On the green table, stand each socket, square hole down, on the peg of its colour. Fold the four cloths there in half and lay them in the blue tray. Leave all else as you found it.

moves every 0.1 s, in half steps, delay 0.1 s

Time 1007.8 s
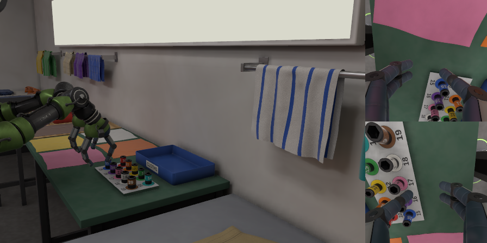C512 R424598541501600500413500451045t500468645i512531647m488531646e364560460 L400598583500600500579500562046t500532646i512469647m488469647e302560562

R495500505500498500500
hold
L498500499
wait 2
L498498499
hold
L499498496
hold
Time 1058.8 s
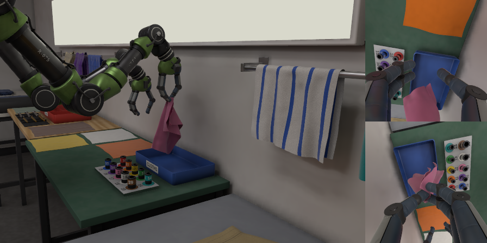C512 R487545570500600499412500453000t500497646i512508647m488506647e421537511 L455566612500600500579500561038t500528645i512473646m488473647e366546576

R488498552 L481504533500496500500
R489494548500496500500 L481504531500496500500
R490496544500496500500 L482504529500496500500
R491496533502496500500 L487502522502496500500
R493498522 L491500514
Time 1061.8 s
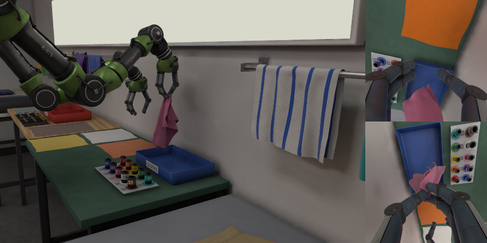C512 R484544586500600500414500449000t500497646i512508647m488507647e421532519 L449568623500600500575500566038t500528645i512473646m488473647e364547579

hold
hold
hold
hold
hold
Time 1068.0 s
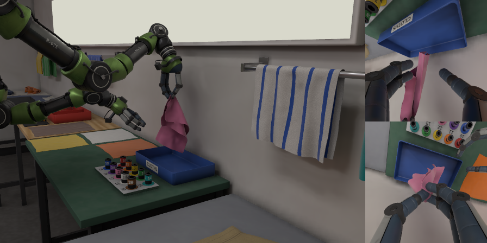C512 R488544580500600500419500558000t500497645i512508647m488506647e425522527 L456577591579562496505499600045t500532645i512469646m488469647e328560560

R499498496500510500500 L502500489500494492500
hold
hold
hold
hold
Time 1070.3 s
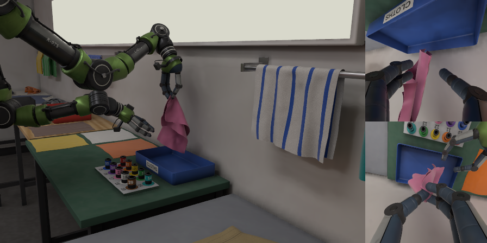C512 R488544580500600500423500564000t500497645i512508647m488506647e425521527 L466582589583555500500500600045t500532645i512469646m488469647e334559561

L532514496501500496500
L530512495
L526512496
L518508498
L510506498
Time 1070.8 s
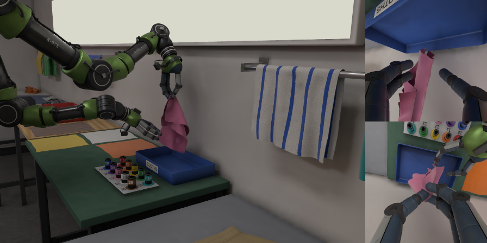C512 R488544580500600500423500564000t500497645i512508647m488506647e425521527 L474585588585553500500500600045t500532645i512469646m488469647e340558561

L504500499
hold
L500498498
hold
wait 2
L503502503t500496500i500504500m500505500
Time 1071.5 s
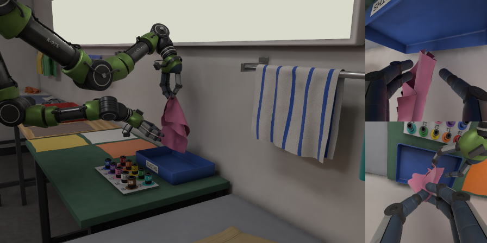C512 R488544580500600500423500564000t500497645i512508647m488506647e425521527 L475586588584554500500500600045t500532645i512469646m488469647e342558561

L508504506i500505500
L510506508t500495500i500505500m500506500
L509506504500500498500t500496500i500505500m500505500
L507504502t500496500i500505500m500506500
Lt500496500i500505500m500506500
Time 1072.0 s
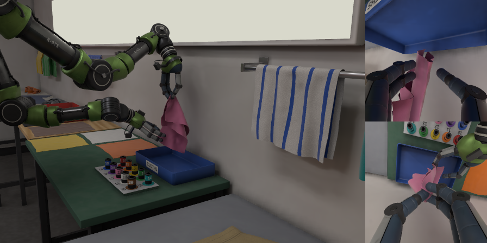C512 R488544580500600500423500564000t500497645i512508647m488506647e425521527 L477587589585553500500500600034t500526645i512475646m488476647e344557562

Lt500496500i500505500m500506500
L498498499t500496500i500505500m500506500
Lt500496500i500505500m500506500
Lt500496500i500505500m500506500
Lt500496500i500505500m500506500
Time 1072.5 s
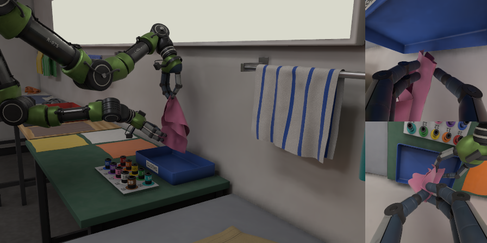C512 R488544580500600500423500564000t500497645i512508647m488506647e425521527 L478588589585553500500500600020t500520645i512482646m488484647e344557562

Lt500496500i500505500m500506499
Lt500496500i500505500m500506499
Lt500496500i500505500m500505500
Lt500496500i500505500m500504500
Lt500496500i500505500m500505500
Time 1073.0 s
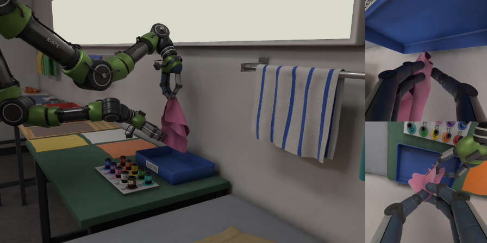C512 R488544580500600500423500564000t500497645i512508647m488506647e425521527 L478588589585553500500500600007t500515645i512489647m488492646e344557562

Lt500496500i500505500m500505500
Lt500496500i500505500m500505500
Lt500495500i500506500
Lt500494499
Lt500494497i500505497m500506497
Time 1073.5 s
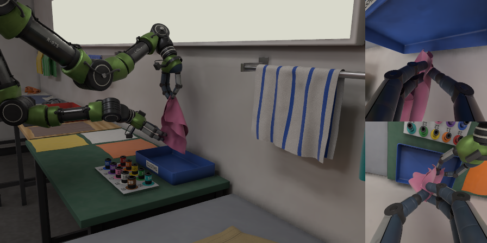C512 R488544580500600500423500564000t500497645i512508647m488506647e425521527 L478588589585553500500500600000t500511646i512495648m488496648e344557562

Lt500484492i500513493m500514493
Lt500476486i500520489m500521488
Lt500473484i500521488m500523487
Lt500474485
Li500521489
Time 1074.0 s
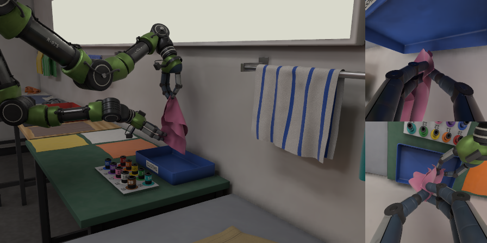C512 R488544580500600500423500564000t500497645i512508647m488506647e425521527 L478588589585553500500500600000t500510645i512497647m488497647e344557562

hold
hold
hold
hold
hold
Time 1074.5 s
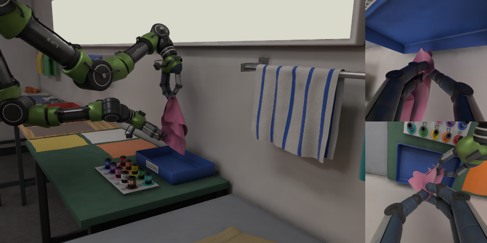C512 R488544580500600500423500564000t500497645i512508647m488506647e425521527 L478588589585553500500500600000t500510646i512497647m488497647e344557562

hold
hold
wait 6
R499500496500498500500 L498496499500502502500
R499502494500496500500 L496494501501504504500
R500506490500490498500 L495490503500508508500
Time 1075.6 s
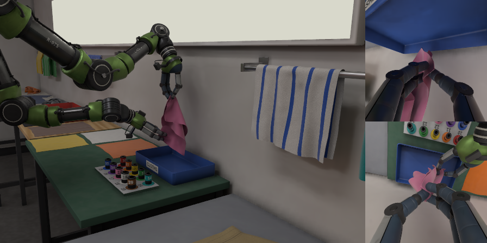C512 R488544580500600500423500564000t500497645i512508647m488506647e425521527 L477588589585553499500500600000t500510646i512497647m488497647e344557562

R501508485500486498500 L493486504501512514500
R502512481500482500500 L491482506502516518500
R503514479500478500500 L491480506503520520500
R503518479500476500500 L491480506503520520500
R503518477500476500500 L489480507503520522500
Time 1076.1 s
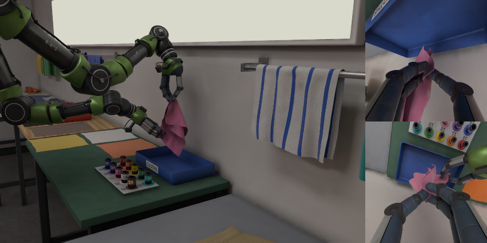C512 R489547577500600500416500554000t500497645i512508647m488506647e424525524 L476585590578562492510500599000t500510645i512497647m488497647e345557563

R505518476500476500500 L491478506503520522500
R503516477500476500500 L491478506503522522500
R503516477500476500500 L491480506505522521500
R503516479502476500500i500480490 L489480507507522521500
R503518479502476500500 L489480507507520521500m500522488
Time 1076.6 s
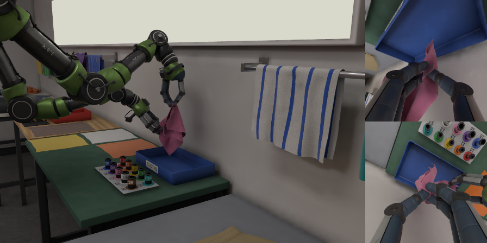C512 R490551572500600499407500537000t500497645i512507647m488506647e423531518 L474581592564574482526500596000t500510645i512497647m488497647e350555566

R503516479500476500500 L491482506507520521500
R501518479500476498500 L493482504509520519500
R499516480500476498500 L491484504509522519500
R499518480500476500500 L491484504509522519500
R500516482500476500500 L491486504509522520500
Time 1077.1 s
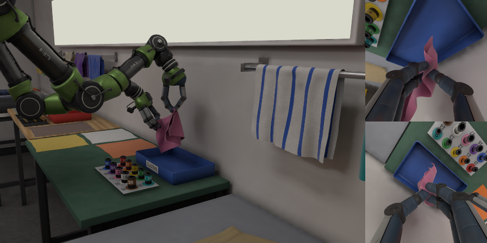C512 R491555567501600500402501519000t500497645i512507647m488506647e421537513 L472578593549585478542500591000t500510645i512497647m488497647e356552568

R500518482500476500500 L490486502511520520500
R498518482500476500500 L490486502511520518500
R498518484500476500500 L490486500512520518500
R496518484500476500500 L490488500512522518500
R496518484500476500500 L492488500512522518500
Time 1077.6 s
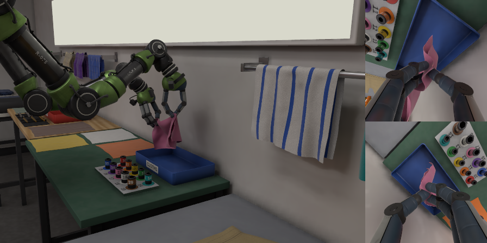C512 R491560564500600499400500500000t500497645i512507647m488506647e419541508 L470575594532592479556500583000t500509645i512497647m488497647e362549570

R496518484502476500500 L492488500512522518500
R496520484502476500500 L492488500514520515500
R496520484500476500500 L491490498514520515500
R494518485500476500500 L489492498516520515500
R495518487500476500500 L491490498516522515500
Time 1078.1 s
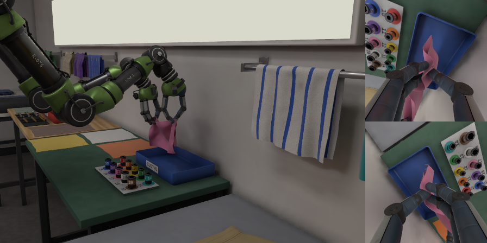C512 R491564560500600500402500481000t500497645i512507647m488506647e416545503 L468573595516597485569500572000t500509645i512497647m488497647e367547571

R495518487500474500500 L491490498516522515500
R497518486500476500500 L491490498515520513500
R497516486500478500500 L489492498515518511500
R497514488502480500500 L492492500513516509500
R496510491500486500500 L494494499510514508500
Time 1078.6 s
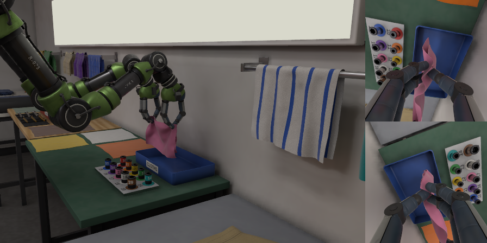C512 R490569558500600500407500463000t500497645i512507647m488506647e414547498 L466571595504600495580500560000t500509645i512497647m488497647e370545570

R497506495500490500500 L496496499507510504500
L496496499
R498500499
hold
hold
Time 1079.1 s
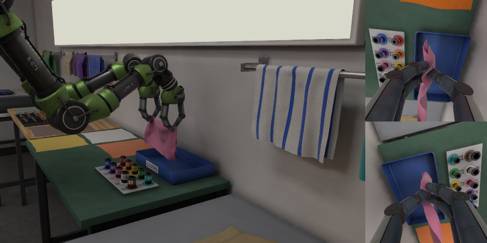C512 R490571556500600500410500456000t500497645i512507647m488506647e414548497 L465571595500600500584500555000t500509645i512497647m488497647e370545569

hold
hold
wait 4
R498500499 L498500499
R498510499e502510501 L498510499e504508501
R498526499e502526501 L498526499e504526501
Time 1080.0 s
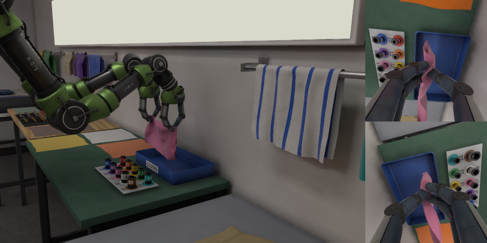C512 R490571556500600500410500456000t500497645i512507647m488506647e414548496 L465571595500600500584500555000t500509645i512497647m488497647e370545569

R498544499e502542501 L498544500e502542501
R498556500e500550500 L498556500e500550500
R498560500e500552500 L498560500e500550500
R498554500e500550500 L498556499e502550500
R498548499e502548501 L498548499e504548501
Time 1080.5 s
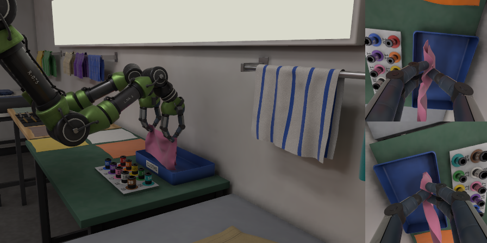C512 R490581556500600500410500456000t500497645i512507647m488506647e413557496 L465581595500600500584500555000t500509645i512497647m488497647e370553569

R498536499e505546503 L498536499e507546502
Re505530505 Le507530502
hold
hold
hold
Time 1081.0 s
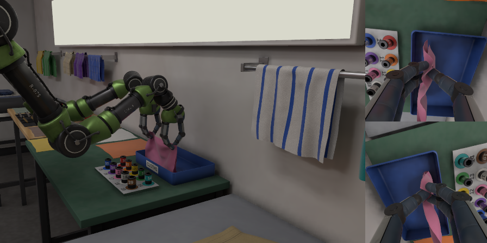C512 R490588556500600500410500456000t500497645i512507647m488506647e414566497 L465588595500600500584500555000t500509645i512497647m488497647e370562569

hold
hold
hold
R500500500 L500502502
R504502501 L503504503
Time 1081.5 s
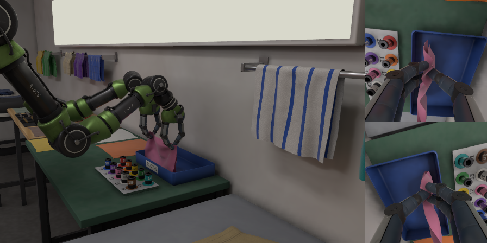C512 R490588556500600500410500456000t500497645i512507647m488506647e414566497 L465588595500600500584500555000t500509645i512497647m488497647e370562569

R511508503 L510508506
R520512506 L516512508
R524516507 L521516511
R529518508 L524520515
R527522510 L524522515
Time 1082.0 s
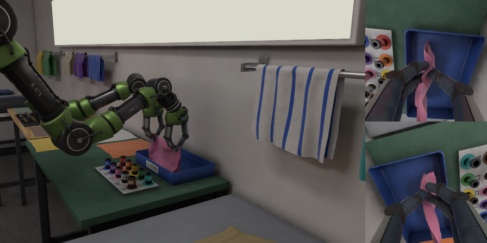C512 R493590557500600500410500456000t500497645i512507647m488506647e416565497 L468590596500600500584500555000t500509645i512497647m488497647e372561570

R528524512 L524524515
R524526513 L522524513
R522526513 L522524515
R522526513 L522526515
R522526513 L520528516
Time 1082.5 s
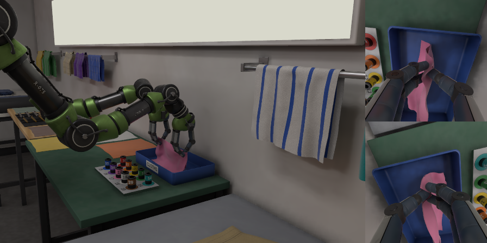C512 R500597560500600499410500456000t500497645i512507647m488507647e419562499 L474597600500600500584500555000t500509645i512497647m488497647e376557571

R522528513 L520528514
R520528516 L520528514
R520528514 L520528514
R520530514 L520528514
R519530512 L517530512
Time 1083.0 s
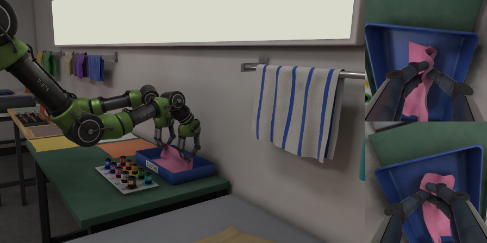C512 R506604564500600499410500456000t500497645i512507647m488507647e423559502 L480604603500600500584500555000t500509645i512497647m488497647e380554573

R520530514 L517528512
R517530512 L517530512
R517528512 L517530512
R514528509 L515528511
R512524507 L513524509
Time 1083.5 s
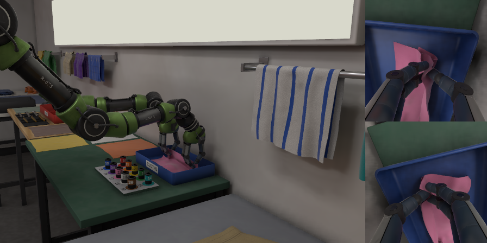C512 R510611567500600499410500456000t500497645i512507647m488507647e426555505 L484611606500600500584500555000t500509645i512497647m488497647e385549575

R510518506 L508516508
R505512505 L503510505
L500504502
hold
hold
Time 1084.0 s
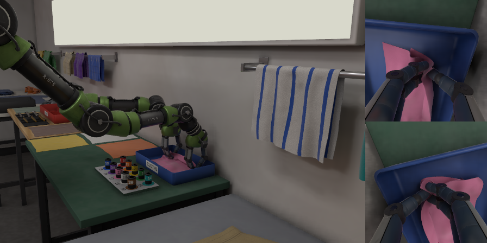C512 R512614568500600500410500456000t500497645i512507647m488507647e429553506 L486614608500600500584500555000t500509645i512497647m488497647e388545577

hold
hold
hold
R498498500
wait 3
R496494501 L496496499
R496488499502500500500 L496490499501500498500
R498478499501498498500 L498480499
R498470499503498495500 L498470500503500495500
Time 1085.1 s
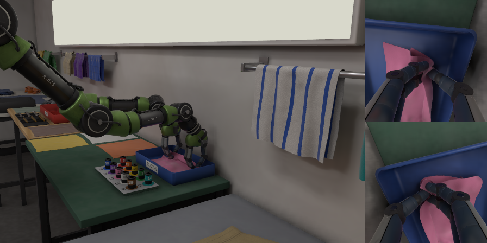C512 R512613568500600500410500456000t500497645i512507647m488507647e428553506 L486613608501600501584499555000t500509645i512497647m488497647e388545576

R500460500503500495500 L498460500503500495500
R498456499502500493500 L496454499503500495500
R498452499502500493500 L498452499504500493500
R498452499502500493500 L498452500504500493500
R500450500504500493500 L498452500504500493500
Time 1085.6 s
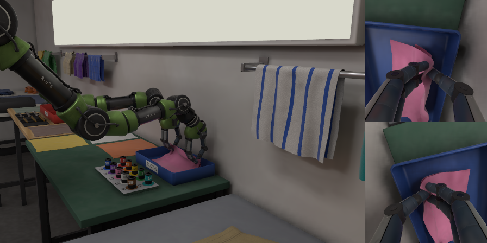C512 R513605568505600502410505456000t500497645i512507647m488507647e426555505 L487605608505600503583494555000t500509645i512497647m488497647e385549575

R500452500504500493500 L500452500504500493500
R500452500504500493500 L498454500505500495500
R500452502502500493500 L500452502504500493500
R502452501502500493500 L501452504504500493500
R502452501504500493500 L501452504504500493500
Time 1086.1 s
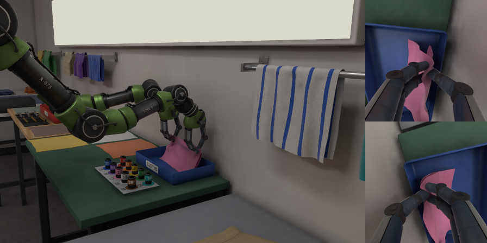C512 R513594569511599505411512456000t500497645i512507647m488507647e425556504 L487594608511599507583488554000t500509645i512497647m488497647e383551574

R502452501504500493500 L501452504504500493500
R502454501504500493500 L503452503504500493500
R503456503502500493500 L503458503505500495500
R503462503502500493500 L501462504505500495500
R502472501502500493500 L500472502503500495500
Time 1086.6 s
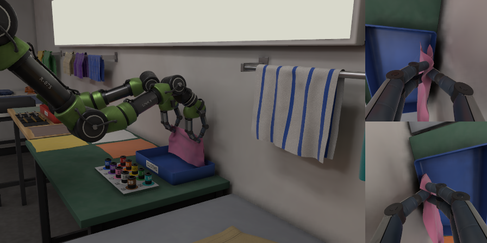C512 R515584569516598508412518457000t500497645i512507647m488507647e425556504 L488584609515598510582481554000t500509645i512497647m488497647e383551574

R500482500 L498480500
hold
R498494499 L498494500
hold
hold
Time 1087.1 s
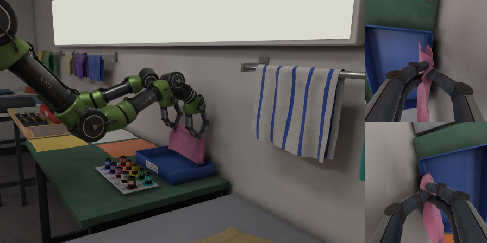C512 R515581569518598509412521457000t500497645i512507647m488507647e425556504 L488581610517598511582480554000t500509645i512497647m488497647e383551574

hold
hold
hold
hold
hold
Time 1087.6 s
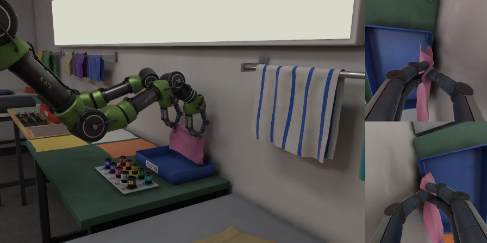C512 R515581569518598509412521457000t500497645i512507647m488507647e425556504 L488581610517598511582480554000t500509645i512497647m488497647e383551574

R498498500
hold
hold
hold
hold
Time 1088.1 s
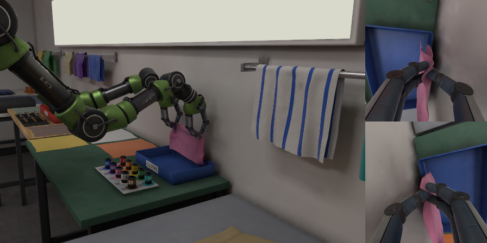C512 R515581570518598509412521457000t500497645i512507647m488507647e425556504 L488581610517598511582480554000t500509645i512497647m488497647e383551574

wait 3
R498502499 L498500499
R498506499 L498504499
R498512500 L500512500
R500518500 L500518500
R500524502 L500524502501500498500
R500526500 L500528500
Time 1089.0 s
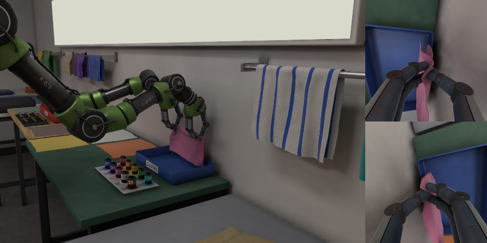C512 R515583570518598509412520457000t500497645i512507647m488507647e425556504 L489583610517598511582480554000t500509645i512497647m488497647e383551574

R498528500 L498530500
R496530499501500498500 L498528499502502500500
R493530496 L493530498501502498500
R490528494 L490528494
R488528493501498498500 L488528493501500498500
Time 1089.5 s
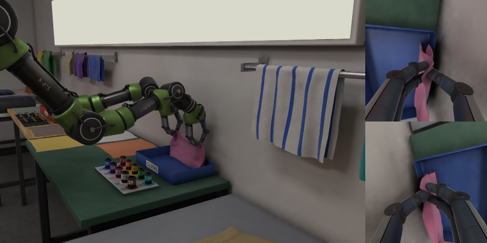C512 R515590569519598510412521457000t500497645i512507647m488507647e424558503 L489591610518598512582478553000t500509645i512497647m488497647e381553574

R486526493501498496500 L486526491501500498500
R486526491501500496500 L486528491501500498500
R483526490 L486526491503500495500
R483526490501500498500 L483526490
R483526490503500495500 L481524490
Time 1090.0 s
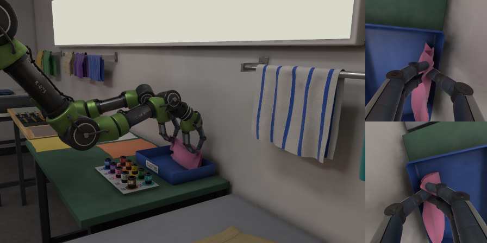C512 R512597568521597510413524457000t500497645i512507647m488507647e420561500 L486597608521597513581475553000t500509645i512497647m488498647e377557572

R483524490 L481524490501500498500
R481524488501500496500 L481524490503500495500
R481524490501500496500 L481526488503500495500
R481524488503500495500 L481524488503500495500
R481524488 L483524488503500495500
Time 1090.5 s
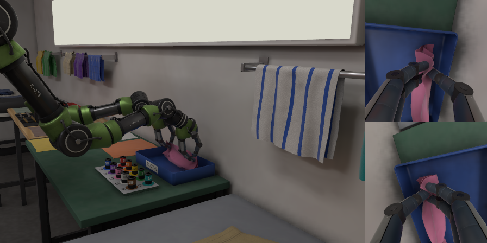C512 R509603565524596512414527457000t500497645i512507647m488507647e415565496 L483603606523596515581472552000t500509645i512497647m488498647e371561570

R481524488503500495500 L481524488
R481524488 L481524488503500495500
R481524488503500495500 L481522488503500495500
R481522488503500495500 L481524488503500495500
R481522488503500495500 L481522488503500495500
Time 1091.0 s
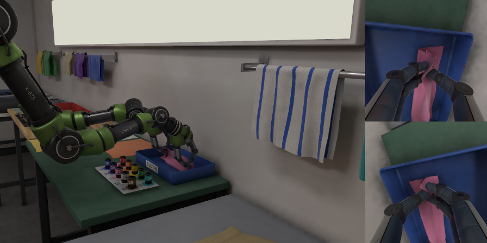C512 R505608563527595514414530458000t500497645i512507647m488507647e409569492 L479608603526595517580469552000t500509645i512497647m488498647e365565568

R483520488501500496500 L481522490
R483520490501500496500 L484518492503500495500
R488514493 L488514495
R491508496501500498500 L490510494
R495504497
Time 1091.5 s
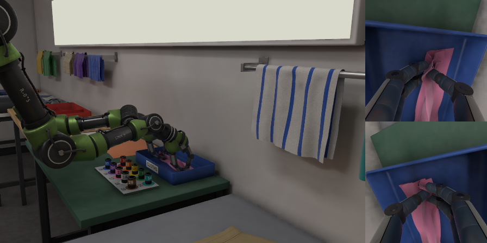C512 R502613561530594515415534459000t500497645i512507647m488507647e405572489 L476613601529594519579465551000t500509645i512497647m488498647e360568566

hold
hold
hold
L498498500499500502500
R498498499499500502500 L498500499
R495498497496500507500 L496500499496500507500
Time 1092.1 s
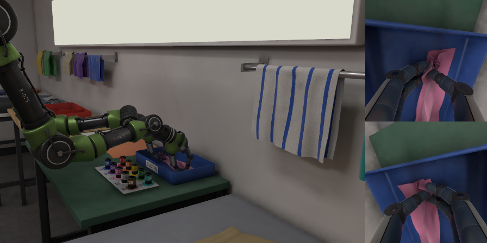C512 R502614561530594515416534459000t500497645i512507647m488507647e404572488 L475614601529594519579466551000t500509645i512497647m488498647e360568566

R495500497495500512500 L495500497494500510500
R493502498493500514500 L495500497491500514500
R493504496492500516500 L493502498489500515500
R493504496490500517500 L493502498488500517500
R493504496490500519500 L493502498488500517500
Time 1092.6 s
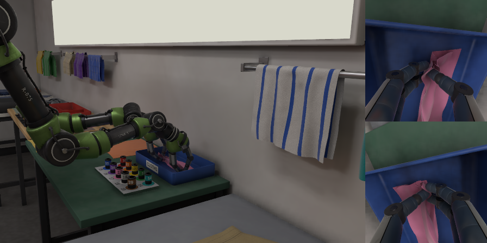C512 R500614560521597510413523457000t500497645i512507647m488507647e407570490 L474614600520597513582476553000t500509645i512497647m488497647e363567567

R493504496490500519500 L493502498490500517500
R493502496492500518500 L493502498490500517500
R493502496492500516500 L493502496490500517500
R493502496493500514500 L495502495491500514500
R495502497494500510500 L495502497494500510500
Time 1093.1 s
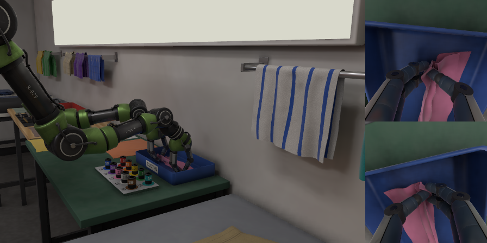C512 R499615559508600504411509456000t500497645i512507647m488506647e412568494 L473615600507600504584492554000t500509645i512497647m488497647e369563569

R495502497496500507500 L496500499496500507500
L496500499
hold
hold
R498498499
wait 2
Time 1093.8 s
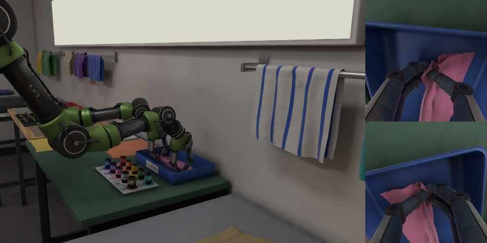C512 R499615559503600501410504456000t500497645i512507647m488506647e414566495 L473615599503600502584497554000t500509645i512497647m488497647e371561570

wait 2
Rt500519488i500485492m500484492 Lt500479489i500516491m500517491
Rt500503496i500497497m500497497 Lt500493495i500501496m500502496
Rt500487499i500509499m500509499 Lt500507499i500488499m500487499
Rt500483500i500512500m500513500 Lt500511501i500485500m500484500
Rt500482502i500513501m500514501 Lt500513502i500484501m500483501
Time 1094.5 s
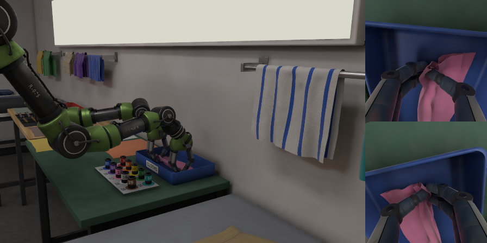C512 R499615559503600501410504456002t500491644i512511645m488510646e414566495 L472616599502600502584497554003t500511644i512491645m488492646e371561570

R498498500t500491501i500506501m500507501 Li500492501m500492501
Rt500498500m500502500 Lt500506501i500498500m500498500
Rt500501500
R498500499
R497502497 L498500499
R495502495500500502500 L493500498t500498499i500502499m500503499
